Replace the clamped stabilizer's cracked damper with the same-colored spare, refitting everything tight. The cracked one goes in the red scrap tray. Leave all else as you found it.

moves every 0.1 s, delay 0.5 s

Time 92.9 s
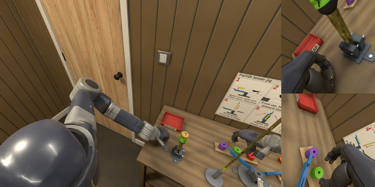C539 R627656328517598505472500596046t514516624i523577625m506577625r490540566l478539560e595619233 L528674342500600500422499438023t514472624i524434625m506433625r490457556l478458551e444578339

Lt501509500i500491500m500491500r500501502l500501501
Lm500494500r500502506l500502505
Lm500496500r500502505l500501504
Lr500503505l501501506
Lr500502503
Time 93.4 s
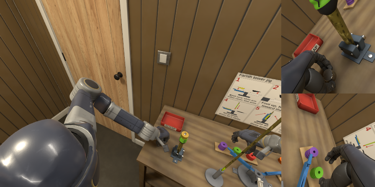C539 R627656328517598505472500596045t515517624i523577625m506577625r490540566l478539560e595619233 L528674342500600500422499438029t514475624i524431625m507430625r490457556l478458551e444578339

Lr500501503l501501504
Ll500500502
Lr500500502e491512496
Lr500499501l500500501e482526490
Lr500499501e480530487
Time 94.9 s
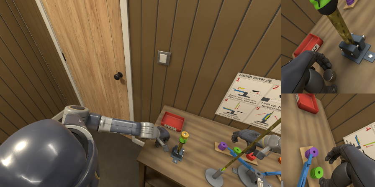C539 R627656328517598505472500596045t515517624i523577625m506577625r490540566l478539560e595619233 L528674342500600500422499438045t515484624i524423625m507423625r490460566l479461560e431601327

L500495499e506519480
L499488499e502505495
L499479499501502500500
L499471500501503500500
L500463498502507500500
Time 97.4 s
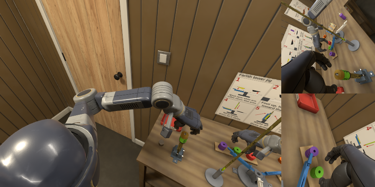C539 R627657328517598505472500596045t515517624i523577625m506577625r490540566l478539560e595619233 L545616325507595529403500524045t515484624i524423625m507423625r490460566l479461560e444589337

L500504499
L500500499500501500500
hold
hold
L499499499
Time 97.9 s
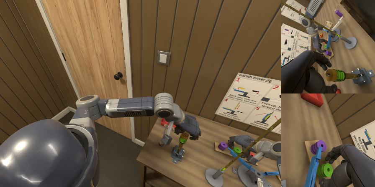C539 R628670328516599505472500596045t515517625i523577625m506577625r490540566l478539560e593620234 L548629327508595530404500527045t515484624i524423625m507423625r490460566l479461560e445595335

hold
R499499499
R499499500
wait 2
R499499499
hold
Rt500505500i500496500m500495500 Lt500495500i500505500m500505500
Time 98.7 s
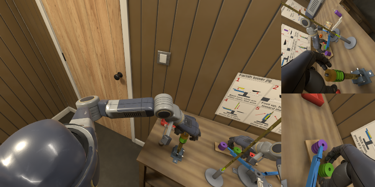C539 R628670328517598505472500596045t515517625i523577625m506577625r490540566l478539560e593620234 L548629327508595530404500528045t515484624i524423625m507423625r490460566l479461560e445596335

hold
Rt500505500i500496500m500495500 Lt500495500i500505500
Rt500504500i500496500m500495500 Lt500496500i500505500m500505500
Rt500504500i500496500m500495500 Lt500496500i500505500
Rt500504500i500496500m500495500 Lt500496500i500505500m500505500
Rt499500500i500496500m500495500 Lt500496500i500505500m500505500
Ri500496500m500495500 Lt500496500i499505500m500505500
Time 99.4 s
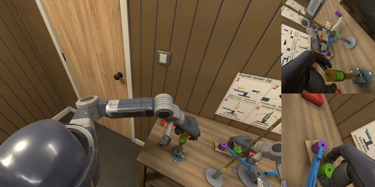C539 R628670329517598505472500596037t515521625i523574625m506573625r490540566l478539560e593620235 L548629327508595530404500528037t515480624i524427625m507427625r490460566l479461560e445596335

Ri500496500m500500499 Lt500496500i499500500m500499500
Ri500496500 Lt500495499i499503499m500502499
Ri500496500 Lt501487496i499507498m499507497r500500498l500500498
Ri500498500 Lt502481494i499511497m499511496r500500497l501500497
Rt501509498m500497499r500500499l501500499 Lt501486496i499509498m499509497
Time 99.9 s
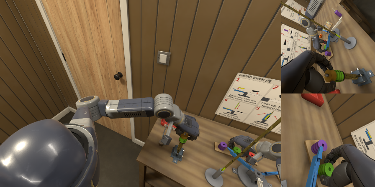C539 R628670329517598505472500596029t515523625i523568625m506567626r490540566l478539560e593620235 L548629327508595530404500528026t515475624i524433626m507433625r490460566l479461560e445596335

Rt502514497i500497499m500495499r500500497l501500497 Lt501486496r500500497l501499497
R499497499 L499497499r500500497
R499489499t501512498i499494498m499495499r500500497 L499489499m500508497l500500498
R499480499t501513497i499492498m499493498r500500497l501500497 L499480500t500486496r500500497l500500498
R499471498t501515496i499492497m499492497 L499473500
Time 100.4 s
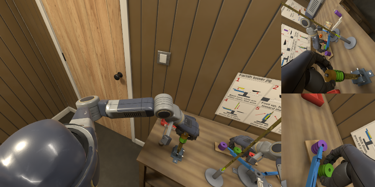C539 R628670329517598505472500596029t514522625i523564625m507567625r490540566l478539560e593620235 L548630327508595530404500528023t515472624i524434625m506434625r490460564l479461558e445596335

R499465497r500500497 L499471505t500484496i499510497m500509497r500499497l500499498
R498463494t501516496i499491497m500492497r500501497l500500498 L498478519t500483495m500510497l500499498
R497465487500498500500l500500498 L496487533t501482495i498510497e494492501
R495468474500494500500 L495496544t502479494i498510497m500511496r499499498l500499498e492495500
R493471463500490500500t501518495i498491498m500491497r500501498l500501498 L495504548t502479493
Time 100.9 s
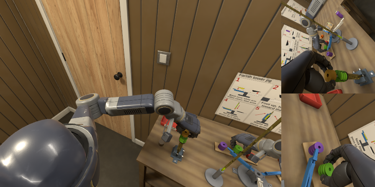C539 R628666329517598505472500596025t515525624i524565625m506566625r490540562l479539557e593619234 L548625327508595530404500528023t516472624i524434626m506434625r490460560l479460555e445594336

R492474456499488500500t502521494i498490497m500490496 L495518544
R490476453499487501500t502523494i498489497m500489496e504504476 L496531534r500498499
R487478453500486501500t502523493r499501499l500501499e503504476 L498543520
R484478454500486500500 L499550508
R481477455499487500500r500501499l500501499 L499552501e500527488
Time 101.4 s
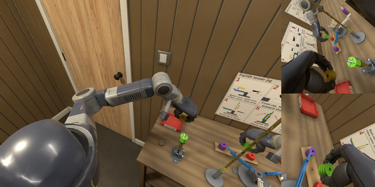C539 R627645320517598506466500594025t515525624i524564625m506566625r490541558l479539553e596619230 L546616343508595529404500528022t515473624i524435625m506434625r490459557l478459551e444588337

R478477456499488501500 L499552499e500524488
R476477457499489501500e503500479 L499552499e502523488
R476477459499489501500e509494472 L499550498e504522488
R476478462499490501500e512490468 L499544498e505519489
R477481466500491501500e512488468 L500537499e505515491
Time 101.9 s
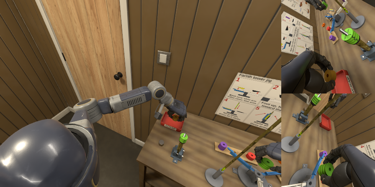C539 R620632296516598510445500583024t515526624i524564625m507566625r490542557l478541551e597623217 L545638357508595529404500528022t515472624i524435625m506434625r490457556l478458551e443598333

R482487475500493501500e509488474 L500526499
R488491484499496501500e507490483 L499518499
R494495493499498501500t503521494r499501500e504494493 L499514499
Rt502515496i498492497m499491497e502498499 L499511499
hold
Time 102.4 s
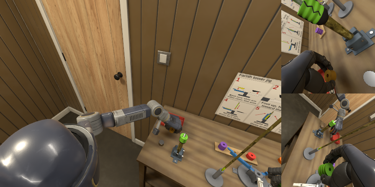C539 R609621276514598512430501572024t515526624i524564625m507566625r490542556l478541551e600622203 L545663357508595529404500528022t515472624i524435625m506434625r490457556l478458551e444611327

L499503500
Rt502516496i499492498 L499503500
hold
hold
hold
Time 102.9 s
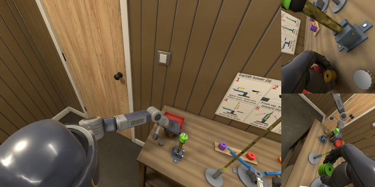C539 R603617268512598513425500566024t515525624i524564625m506566625r490543556l478541551e603618195 L545674357509595530404500528022t515473624i524436625m506434625r490457556l478458551e445615324

R499500500
hold
hold
L499499500500500500500
hold
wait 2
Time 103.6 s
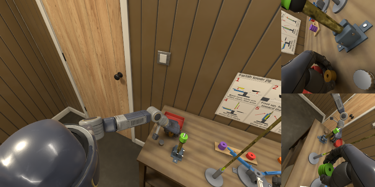C539 R603617269512599513425500567025t515525624i524564625m506565625r490543556l478541551e603618196 L545674357509595529404501528022t514473624i524436625m506435625r490457556l478458551e445615324

hold
L499499499
Rt500516496
hold
Lm499512495
Lt501487496i499506498m500507497
Lt500498500i500501500m500501500
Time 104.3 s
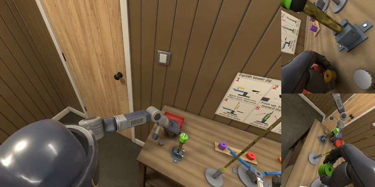C539 R603617269512599513425500567025t515525624i524564625m506565625r490543556l478541551e603618195 L545674357509595529404501528022t515473624i524436625m506434625r490457556l478458551e445615324

Lt500501500i500499500m500499500
Lt500502500i500497500m500497500
Lt500503500i500496500m500496500
Lt500505500i500493500m500493500r500501501l500501501
Lt500509500i500490500m500491500r500501502
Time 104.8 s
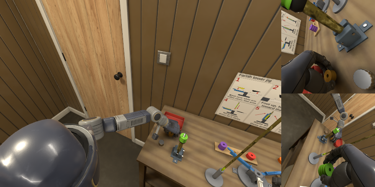C539 R603617269512599513425500567025t515525624i524563625m506566625r490543556l478541551e602618195 L545674357509595529404501528023t514473624i524436625m506434625r490457556l478458551e445615324

Lt501506500r500502506l501502505
Lr500501504l501501504
Lr500502507
Lr500501505l500499503
Ll500500503
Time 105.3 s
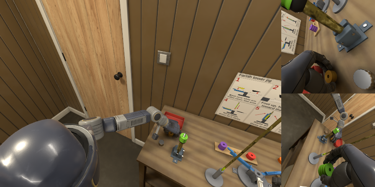C539 R603617269512599513425500567025t515525624i524563625m506566625r490543556l478541551e602618195 L545674357509595529404501528034t514478624i524430625m506428626r490457556l478459551e445615324

L500497499r500500502
L499492499
L499485499l500500501
L498476499501499501500
L498466498
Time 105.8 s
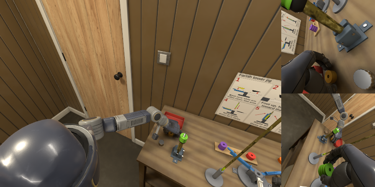C539 R603617269512599513425500567025t515525624i524563625m506566625r490543556l478541551e602618195 L545674357509595529404501528045t515483624i524423625m506423625r490460564l478460556e445615324

L497457496501500500500e493483510
L496452495502500499500l501501501e491480510
L495450495502500499500e492480510
L495450494502500499500e494479510
L495450493502500499500
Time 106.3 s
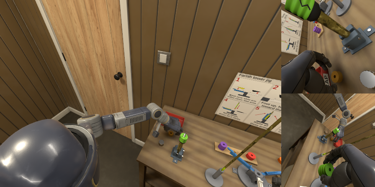C539 R603617269512599513425500567025t515525624i524563625m506566625r490543556l478541551e602618195 L545665357508595530404500527045t515483624i524423625m506423625r490460566l478460559e444613325

L496452488502500500500
R500500500 L498457479502500500500
L501466469503500499500
L503480460e504491505
L505492455502500500500e508493506
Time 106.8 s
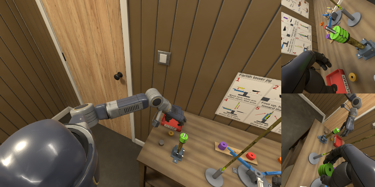C539 R603617269512599513425500567025t515525624i524563625m506566625r490543556l478541551e603618195 L543638355510594534404500527045t515483624i524423625m506423625r490460566l479461560e439602330

L506500454502500500500
R499499499 L506506460502500499500
L507513474
L507520489501501500500
L505523501
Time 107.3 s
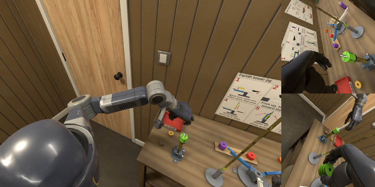C539 R603617269512599513425500567025t515525624i524563625m506566625r490543556l478541551e603618195 L543621342511592538404500527045t515483624i524423625m506423625r490460566l479461560e439594334

L502523506
Rt502516496i498491497m500491496 L500520505
L499515502
L499507499
hold
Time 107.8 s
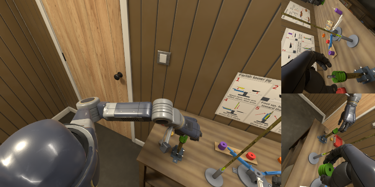C539 R603617269512599513425500567025t515525624i524563625m506566625r490543556l478541551e603618196 L547626325511591541404500527045t515483624i524423625m506423625r490460566l479461560e445597335

hold
Lt500495500i500504500m500505500
hold
Li500504500m500505500
Lt500496500i500504500m500505500
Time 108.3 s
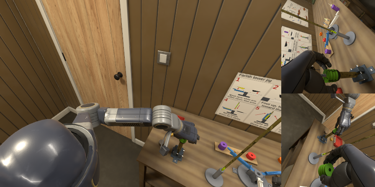C539 R603617269512599513425500567025t515525624i523563625m506565624r490543556l478541551e603618196 L548635327512591541404500528045t515483624i524423625m506423625r490460566l479461560e443602332

Li500504500m500505500
Lt500497500i500504500m500505500
Lt500496500i500504500m500505500
Li500504500m500505500
Lt500501500i500504500m500500499
Lt500498500i499500500m500502499
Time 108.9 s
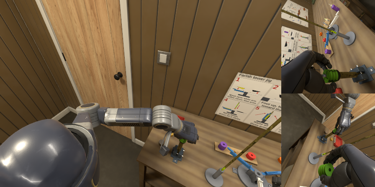C539 R603617269512599513425500567025t515525624i523563625m506565624r490543556l478541551e603618196 L548635327512591541404500528035t515478624i524428625m506428625r490460566l479461560e443602332

Lt500490498i499503499m500506498r500500499l500500499
Lt501484496i499505498m500509497r500500497l500500497
L499497500l501500497
L499489500i499506499r500500497
L499479499r500500497l501499497
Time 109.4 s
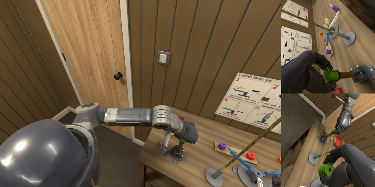C539 R603617269512599513425500567025t515525624i523563625m506565624r490543556l478541551e603618196 L548635327512591541404500528028t515476624i524433625m506433626r490460566l479461560e443602332

L499470499t500487497m499509497e505481510
L499465500r500500497e506478511
L499464503r500500497l500500498e506478510
L500469511t500486496i499507498l500500498
L501482528i499506498r500499498l500500498
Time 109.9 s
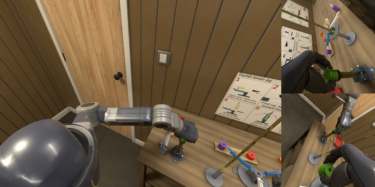C539 R603617269512599513425500567025t515525624i523563625m506565624r490543556l478541551e603618196 L548633327512591541404500528025t516474624i524433625m507433625r490460563l479461557e444601333

L501497542m500508497r499499498l500499498
Rt500516497i499492498 L501512547501500499500
L501523544t500483496i499507499m500509497r499499499
L501532539t500481495i499508498m500510496r500498499l500499499e498513495
L501536535t501480495m500511496e500513495
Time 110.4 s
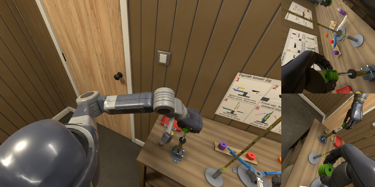C539 R603617269512599513425500567025t515525624i523563625m506565624r490543556l478541551e602618196 L548616329512591541404500528025t516474624i524434625m506434625r491460559l479460553e446591338

Rt502517496 L501538534e503515495
L501539533502500499500r500499499e506515495
L501538533
L501537533
L501536531
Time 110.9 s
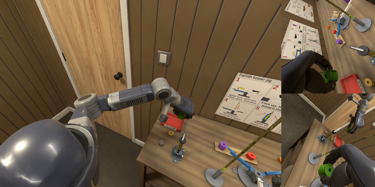C539 R603617269512599513425500567025t514524625i523563625m506565624r490543556l478541551e603618195 L549622351512590541404500528025t515474624i523434625m506434626r490459557l479459551e444594336

L501531527
L501522519501500500500
L500512511
L499504504t501482495m500510496
L499500500t500487497i500505499m500508498
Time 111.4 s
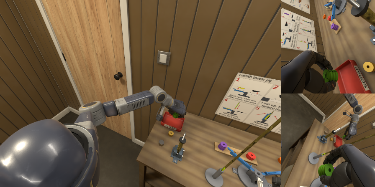C539 R603617269512599513425500567025t514524625i523563625m506565624r490543556l478541551e603618195 L550644370512590543404500528025t515474624i524434625m506434626r490457556l478458551e448602333

hold
L499499499501499500500m499508497
hold
hold
L499505499
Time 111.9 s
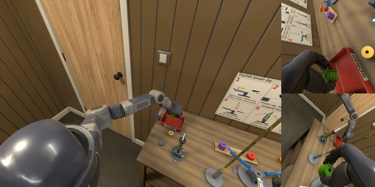C539 R603617269512599513425500567025t514524625i523563625m506565624r490543556l478541551e602618195 L551657382512589543404500528025t515474624i524434625m506434625r490457556l478458551e453606332

L499512499
L500520498e505506497
L500525498e506508496
L499523499e507509495
L499518499e506507496
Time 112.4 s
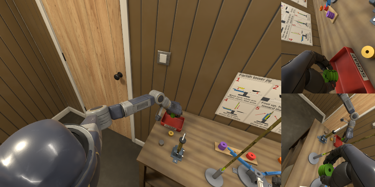C539 R603617269512599513425500567025t514524625i523563625m506565624r490543556l478541551e602618195 L551657382512589544404500527025t515474624i524434625m506434626r490457556l478458551e453606332

L499513499
L499510499
L499505499
hold
Lt502484496i499506498m500509497
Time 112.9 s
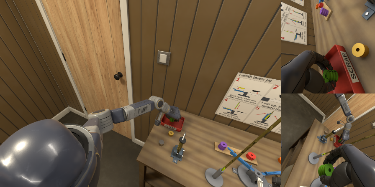C539 R603617269512599513425500567025t514524625i523563625m506565624r490543556l478541551e602618195 L551668382512589544404500527025t515474624i524434625m506434626r490457556l478458551e455610330

Lt502482495i498507498m500510497
L499499499t503480494i498508498m500511496
Rt503518495m500493497
hold
hold
